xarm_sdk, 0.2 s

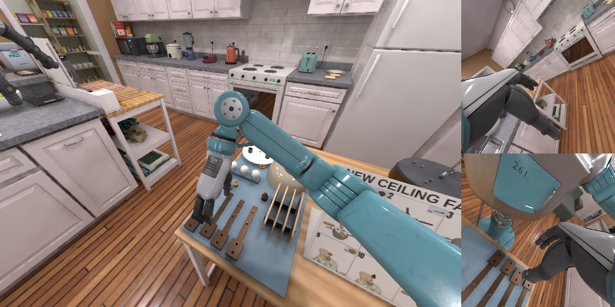R 385 31 213, 6 -4 -100, -87 50 -7, 64, tips 15 7 125, 21 86 125, 4 86 125. L 504 394 467, 34 1 -94, -94 -5 -34, 96, tips 15 12 123, 21 -106 124, 4 -106 125. Base. Head 0 39. Camera 174 0 544, 78 0 -63, 0 -100 0
right.set_servo_cartesian([385.2, 30.6, 213.0, -175.9, -0.1, -119.8])
right.set_gripper_position(569)
right.move_thumb(15.2, 7.1, 124.7)
right.move_index(21.1, 86.3, 125.3)
right.move_middle(4.1, 86.2, 125.1)
left.set_servo_cartesian([504.5, 393.5, 466.7, -160.1, -0.4, -86.8])
left.set_gripper_position(850)
left.move_thumb(15.2, 12.0, 123.1)
left.move_index(21.2, -105.7, 124.2)
left.move_middle(4.1, -106.2, 125.3)
base.move(0.0, 0.0, 0.0)
head.move(0.0, 39.0)

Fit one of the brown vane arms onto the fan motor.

right.set_servo_cartesian([385.3, 30.6, 205.0, -175.9, -0.1, -119.8])
right.set_gripper_position(571)
right.move_thumb(15.3, 6.7, 124.7)
right.move_index(21.1, 86.1, 125.8)
right.move_middle(4.1, 86.9, 125.2)
left.set_servo_cartesian([504.6, 393.6, 466.5, -160.1, -0.4, -86.8])
base.move(-0.1, -0.1, 0.0)
head.move(-0.1, 39.1)
